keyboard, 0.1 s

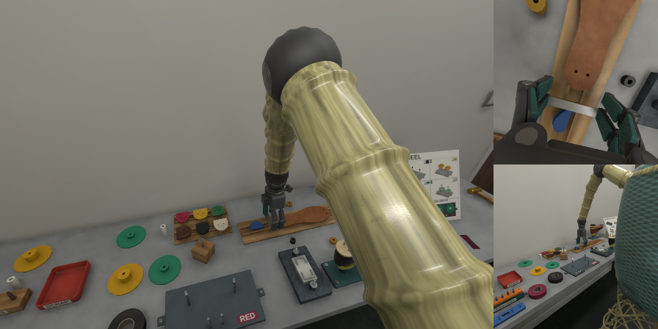R 106 686 653, 1 100 0, 28 0 -96, 84. Base. Camera 737, 0 54 84, 100 0 0

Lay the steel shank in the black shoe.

> r3 x10
